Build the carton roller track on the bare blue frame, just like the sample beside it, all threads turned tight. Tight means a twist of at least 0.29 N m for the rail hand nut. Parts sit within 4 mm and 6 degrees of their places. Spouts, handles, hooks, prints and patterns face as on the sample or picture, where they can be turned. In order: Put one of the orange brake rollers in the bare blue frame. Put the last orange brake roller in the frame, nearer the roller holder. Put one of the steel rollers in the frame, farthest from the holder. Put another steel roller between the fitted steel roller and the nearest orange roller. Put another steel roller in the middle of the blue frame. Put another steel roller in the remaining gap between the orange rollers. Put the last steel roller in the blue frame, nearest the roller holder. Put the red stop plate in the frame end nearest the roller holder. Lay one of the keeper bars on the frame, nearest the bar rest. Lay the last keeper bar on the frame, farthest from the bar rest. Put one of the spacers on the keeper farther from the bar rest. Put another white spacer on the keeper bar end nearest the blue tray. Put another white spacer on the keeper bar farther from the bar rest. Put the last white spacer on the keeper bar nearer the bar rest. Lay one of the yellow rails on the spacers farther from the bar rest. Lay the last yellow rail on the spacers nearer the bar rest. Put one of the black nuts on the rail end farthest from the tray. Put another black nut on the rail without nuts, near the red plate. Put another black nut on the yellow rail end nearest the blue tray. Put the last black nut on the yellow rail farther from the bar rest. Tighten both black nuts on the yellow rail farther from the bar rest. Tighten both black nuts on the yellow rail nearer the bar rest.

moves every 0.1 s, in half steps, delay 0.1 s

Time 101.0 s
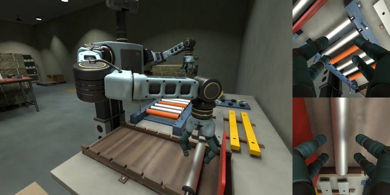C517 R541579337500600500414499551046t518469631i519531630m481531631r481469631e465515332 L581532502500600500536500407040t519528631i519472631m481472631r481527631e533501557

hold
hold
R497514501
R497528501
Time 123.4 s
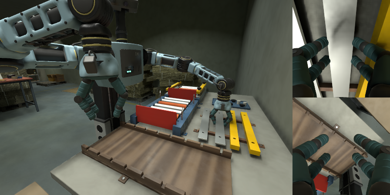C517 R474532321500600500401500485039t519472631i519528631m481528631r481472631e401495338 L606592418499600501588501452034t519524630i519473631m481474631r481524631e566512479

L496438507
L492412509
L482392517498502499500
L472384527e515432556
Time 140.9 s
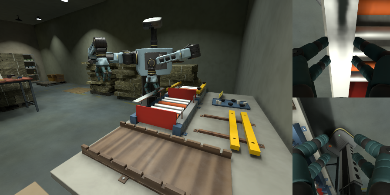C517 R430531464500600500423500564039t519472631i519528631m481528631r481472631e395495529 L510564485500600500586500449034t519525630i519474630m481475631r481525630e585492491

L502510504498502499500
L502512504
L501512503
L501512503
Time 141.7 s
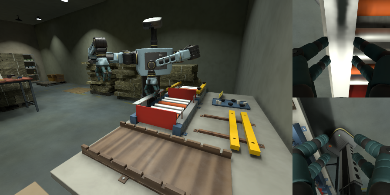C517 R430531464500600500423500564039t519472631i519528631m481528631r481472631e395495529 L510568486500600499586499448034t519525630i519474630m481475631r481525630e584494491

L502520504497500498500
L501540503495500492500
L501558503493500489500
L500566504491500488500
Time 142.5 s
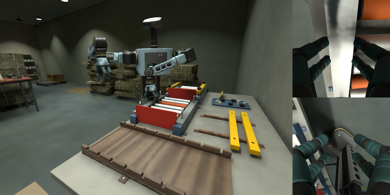C517 R430531464500600500423500564039t519472631i519528631m481528631r481472631e395495529 L510582486509599494585490449035t519525630i519474631m481475631r481525630e577498490

L502504504498500499500t500503500i500497500m500497500r500503500
Lt500504500i500495500m500495500r500504500
Lt500506500i500494500m500493500r500506500
Lt500507501m500495500r500506500
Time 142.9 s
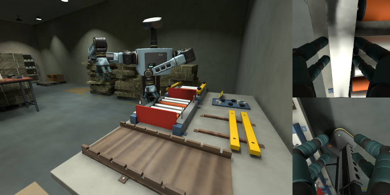C517 R430531464500600500423500564039t519472631i519528631m481528631r481472631e395495529 L510583486510599494585488449044t519530630i519470631m481470631r481530631e576499490

Lt500504501r500504500
Lr500501500
L502490501
L503472502t500499500
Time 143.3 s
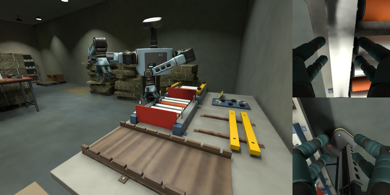C517 R430531464500600500423500564039t519472631i519528631m481528631r481472631e395495529 L510582486510599494585488449051t519534631i519467631m481467631r481533631e576499490

L515446502500504500500t500495500i500505500m500505500r500495500
L536420503503508499500
L563408504506512499500t500495500
L591410504507518497500t500495500i500505500m500505500r500496500
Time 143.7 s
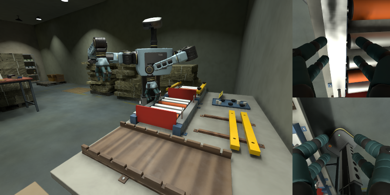C517 R430532464500600500423500564039t519472631i519528631m481528631r481472631e395495529 L515571486510599495583489446042t519529631i519471631m481471631r481529631e583493491

L613424506508522495500t500497500r500496500
L628442506509526494500t500490497i500516496m500516496r500484496
L637458507511528493500t500496499i500506499m500506499r500495499
L641472507511530493500t500501501i500498501m500498501r500501501
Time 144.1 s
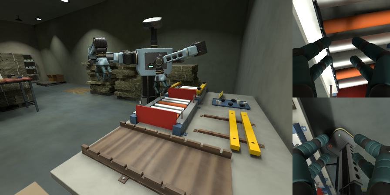C517 R430531464500600500423500564039t519472631i519528631m481528631r481472631e395495529 L534561486511599497575490434024t519521630i519481629m481481629r481519629e602487496

L643482508510530492500r500506502
L646490507511530490500t500503501
L646494507511530490500e603494577
L646496507509530489500e596496585
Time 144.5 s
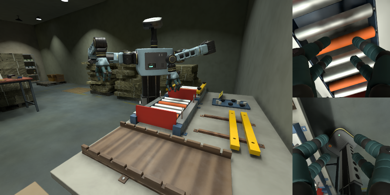C517 R430531464500600500423500564039t519472631i519528631m481528631r481472631e395495529 L558558487515599501562492422034t519525631i519475631m481475631r481525631e622485507

L645498509509530489500e587500591
L645500509509530489500
L645500509509530489500
L646500507507530488500
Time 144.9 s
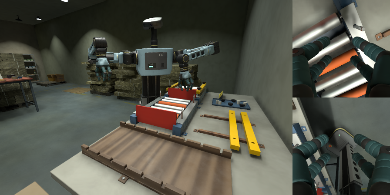C517 R430531464500600500423500564039t519472631i519528631m481528631r481472631e395496529 L582558488519598503547493412035t519525631i519475631m481475631r481525631e636486524

L647500508507530488500
L647502508506530487500
L646502510506530487500
L645500509506530487500e526528598
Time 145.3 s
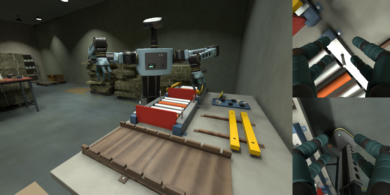C517 R430531464500600500423500564039t519472631i519528631m481528631r481472631e395496529 L603558489524597503533494406035t519525631i519475631m481475631r481525631e643490538

L645500509507530485500e520526594
L645500509505530484500
L645502509504530486500
L646502510504530486500
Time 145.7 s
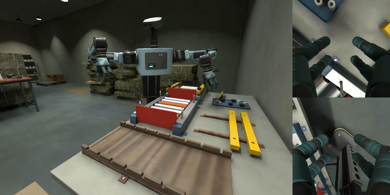C517 R430531464500600500423500564039t519472631i519528631m481528631r481472631e395495529 L627558490531595500516495401035t519525631i519475631m481475631r481525631e647495554

L646500510504530486500
L646500510502530485500
L645502509502530485500
L646506510502528485500
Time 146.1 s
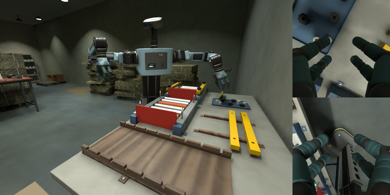C517 R430531464500600500423500564039t519472631i519528631m481528631r481472631e395495529 L651558491536593496498497400035t519525631i519475631m481475631r481525631e647500567

L646512510502528485500
L645516509499530486500e492516528
L642526510499530486500e495516520
L639536510499530486500
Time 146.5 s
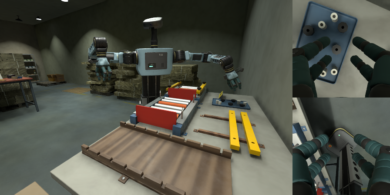C517 R430531464500600500423500564039t519472631i519528631m481528631r481472631e395495529 L677561492542590490480498402035t519525631i519475631m481475631r481525631e646504574

L629554511499526486500
L614574509498524487500
L586582508497518489500
L555578506497512493500
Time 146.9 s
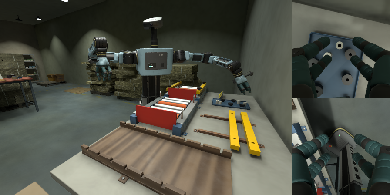C517 R430531464500600500423500564039t519472631i519528631m481528631r481472631e395495529 L697571493545588483466500406035t519525631i519475631m481475631r481525631e646503572

L527558505
L511534505499504497500
hold
hold
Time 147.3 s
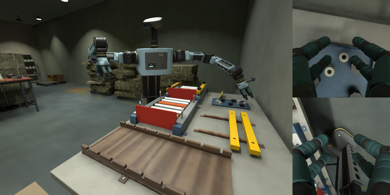C517 R430531464500600500423500564039t519472631i519528631m481528631r481472631e395495529 L700579493546587481463500407035t519525631i519475631m481475631r481525631e647503569

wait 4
L497498501
hold
hold
hold
